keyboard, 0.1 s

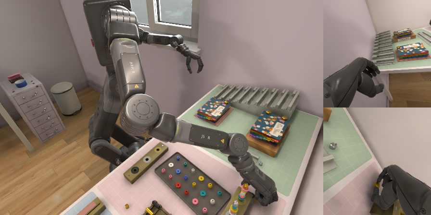R 272 638 299, -8 96 -27, 89 -5 -46, 7, tips 18 31 106, 18 63 107, 6 44 68, -10 41 60, -22 40 55. L 171 531 1058, 5 93 -37, -93 18 31, 31, tips 15 -24 124, 21 -70 125, 4 -69 125, -12 -70 122, -28 -72 109. Base. Camera 644, -4 60 80, 100 7 0

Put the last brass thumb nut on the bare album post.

R> r11 w9 q1 x2
